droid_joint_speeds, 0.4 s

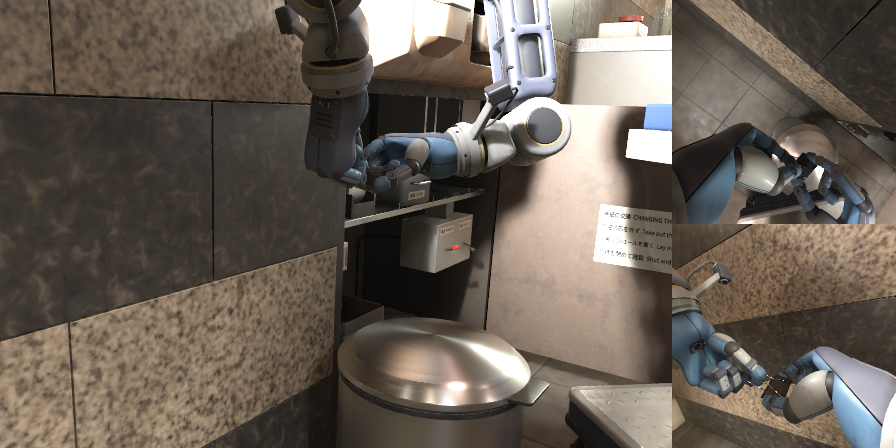R joints 1 66 18 118 9 -80 49, 759 -1 599, 69 56 -45, 68 -71 16, 10, tips 14 24 104, 14 56 105, 5 38 52, -9 36 47. L joints 19 75 45 59 -22 67 54, 775 20 612, -58 -67 -47, -44 -24 87, 0, tips 15 -33 102, 15 -40 102, 5 -38 53, -9 -37 47. Torso joints 310. Camera 885 635 680, -14 -97 -20, -99 14 3

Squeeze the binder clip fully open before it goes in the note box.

[0.00, 0.00, 0.00, 0.00, 0.00, 0.00, 0.00, 0.99, 0.000, 0.000, 0.000, 0.000, 0.000, 0.000, 0.000, 0.000, 0.000, 0.000, 0.000, 0.000, 0.01, -0.02, 0.00, 0.02, 0.00, 0.00, 0.01, 1.00, -0.010, 0.090, 0.056, -0.015, -0.068, 0.047, 0.000, 0.000, 0.000, 0.000, 0.000, 0.000, 0.000]
